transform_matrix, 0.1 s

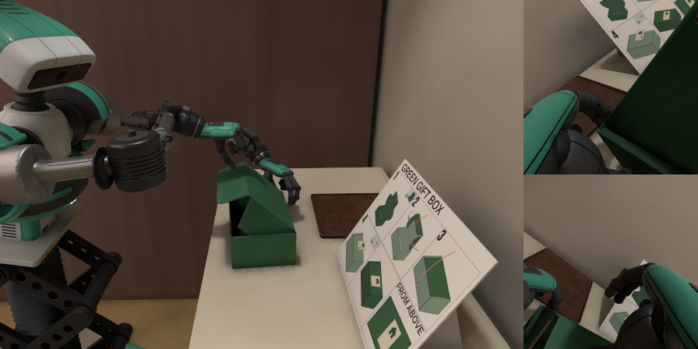R 538 134 229, 48 2 -88, 88 3 48, 60, tips 15 9 125, 24 84 126, 6 84 126, -10 41 64, -22 40 58. L 643 204 60, 11 -36 -93, -85 46 -27, 55, tips 15 -11 125, 24 -80 126, 7 -82 125, -10 -40 66, -21 -39 60. Base. Camera 582 -920 626, 0 92 -39, 100 -1 -1
right matrix: -0.037 0.879 0.476 0.538 0.999 0.033 0.017 0.134 -0.001 0.476 -0.880 0.229; gripper: 0.060; thumb: 0.015 0.009 0.125; index: 0.024 0.084 0.126; middle: 0.006 0.084 0.126; ring: -0.010 0.041 0.064; little: -0.022 0.040 0.058
left matrix: -0.523 -0.846 0.105 0.643 -0.813 0.457 -0.361 0.204 0.257 -0.274 -0.927 0.060; gripper: 0.055; thumb: 0.015 -0.011 0.125; index: 0.024 -0.080 0.126; middle: 0.007 -0.082 0.125; ring: -0.010 -0.040 0.066; little: -0.021 -0.039 0.060
base: 0.000 0.000 0.000

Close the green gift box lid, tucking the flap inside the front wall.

right matrix: -0.036 0.879 0.476 0.537 0.999 0.032 0.017 0.134 0.000 0.476 -0.879 0.228; gripper: 0.066; thumb: 0.015 0.005 0.125; index: 0.024 0.089 0.125; middle: 0.006 0.089 0.126; ring: -0.010 0.041 0.065; little: -0.021 0.040 0.058
left matrix: -0.516 -0.850 0.108 0.641 -0.817 0.450 -0.360 0.204 0.258 -0.274 -0.927 0.060; gripper: 0.056; thumb: 0.015 -0.011 0.124; index: 0.024 -0.082 0.126
